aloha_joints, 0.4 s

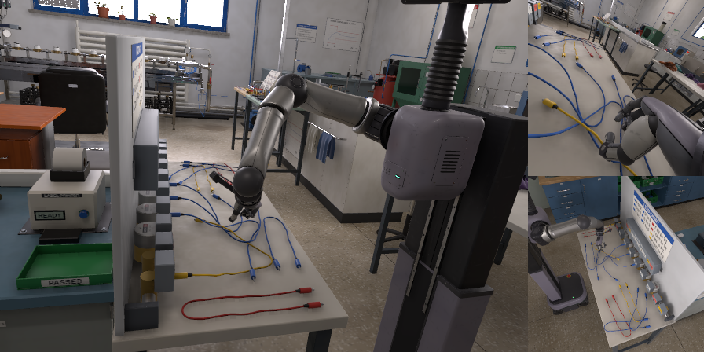R joints 108 13 39 90 106 89 27, 466 -158 911, 28 -30 -91, -73 -68 0, 12, tips 14 22 90, 14 57 91, 5 36 62, -8 34 56. Torso joints 819. Base. Camera 685 727 1352, -29 -90 -32, -96 27 10
[1.893, 0.227, 0.688, 1.564, 1.852, 1.556, 0.467, 0.15, 0.014, 0.022, 0.090, 0.014, 0.057, 0.091, 0.005, 0.036, 0.062, -0.008, 0.034, 0.056, 0.819, 0.000, 0.000, 0.000]

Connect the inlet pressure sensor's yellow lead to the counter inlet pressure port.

[1.875, 0.221, 0.686, 1.549, 1.858, 1.551, 0.479, 0.15, 0.014, 0.022, 0.090, 0.014, 0.056, 0.091, 0.005, 0.037, 0.062, -0.008, 0.034, 0.055, 0.819, 0.000, 0.000, 0.000]
